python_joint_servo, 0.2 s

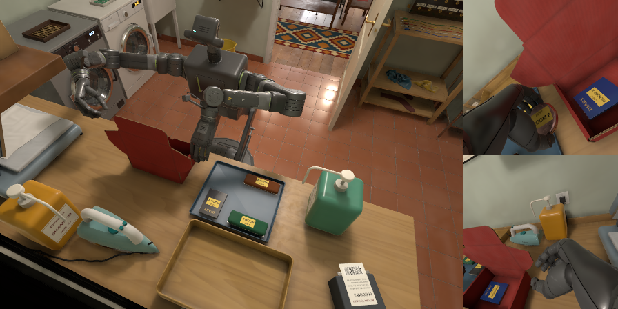R joints 113 68 -74 91 115 -59 46, 562 -263 220, 4 80 -60, 100 -5 0, 20, tips 15 29 124, 21 64 126, 4 64 125, -12 65 122, -28 67 109. L joints 130 41 -95 104 82 -82 64, 538 147 131, 0 0 -100, -100 0 0, 59, tips 15 -10 124, 21 -84 125, 4 -85 125, -13 -79 122, -27 -80 109. Torso joints 175. Base. Camera 1096 470 897, -60 -21 -77, -36 93 3
right.servo_j([1.978, 1.179, -1.298, 1.586, 2.002, -1.031, 0.810])
right.gripper.move(0.020)
right.move_thumb(0.015, 0.029, 0.124)
right.move_index(0.021, 0.064, 0.126)
right.move_middle(0.004, 0.064, 0.125)
right.move_ring(-0.012, 0.065, 0.122)
right.move_little(-0.028, 0.067, 0.109)
left.servo_j([2.266, 0.713, -1.656, 1.821, 1.435, -1.438, 1.122])
left.gripper.move(0.059)
left.move_thumb(0.015, -0.010, 0.124)
left.move_index(0.021, -0.084, 0.125)
left.move_middle(0.004, -0.085, 0.125)
left.move_ring(-0.013, -0.079, 0.122)
left.move_little(-0.027, -0.080, 0.109)
torso.move(0.175)
base.move(0.000, 0.000, 0.000)

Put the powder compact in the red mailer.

right.servo_j([1.976, 1.180, -1.298, 1.587, 2.003, -1.029, 0.809])
right.move_thumb(0.015, 0.029, 0.125)
right.move_little(-0.028, 0.066, 0.109)
left.servo_j([2.259, 0.526, -1.659, 1.742, 1.431, -1.441, 1.231])
left.gripper.move(0.045)
left.move_thumb(0.016, -0.028, 0.123)
left.move_index(0.021, -0.073, 0.124)
left.move_middle(0.004, -0.079, 0.124)
